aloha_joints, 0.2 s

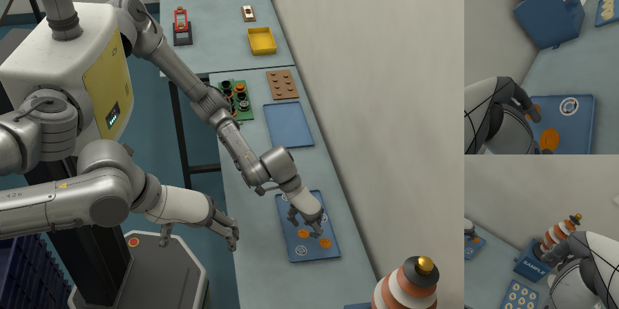R joints 78 123 -72 131 -82 47 -158, 419 -378 1241, 5 1 -100, 98 18 5, 104, tips 9 -10 133, 25 112 135, 7 113 135, -11 113 131. L joints 32 12 -52 87 12 -59 31, 629 -47 834, 5 -3 -100, -84 53 -5, 25, tips 15 -22 122, 17 -79 124, 7 -47 80, -11 -43 71. Torso joints 835. Base. Camera 577 -823 1920, -14 69 -71, 99 16 -3
[0.552, 0.208, -0.908, 1.513, 0.218, -1.038, 0.543, 0.24, 0.015, -0.022, 0.122, 0.017, -0.079, 0.124, 0.007, -0.047, 0.080, -0.011, -0.043, 0.071, 1.357, 2.143, -1.258, 2.293, -1.433, 0.814, -2.764, 1.00, 0.009, -0.010, 0.133, 0.025, 0.112, 0.135, 0.007, 0.113, 0.135, -0.011, 0.113, 0.131, 0.835, 0.000, 0.000, 0.000]

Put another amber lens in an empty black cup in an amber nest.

[0.541, 0.200, -0.914, 1.469, 0.207, -0.992, 0.538, 0.24, 0.015, -0.022, 0.122, 0.017, -0.079, 0.124, 0.007, -0.047, 0.080, -0.011, -0.043, 0.071, 1.357, 2.144, -1.258, 2.293, -1.433, 0.814, -2.764, 1.00, 0.009, -0.010, 0.133, 0.025, 0.112, 0.135, 0.007, 0.113, 0.135, -0.011, 0.113, 0.131, 0.835, 0.000, 0.000, 0.000]
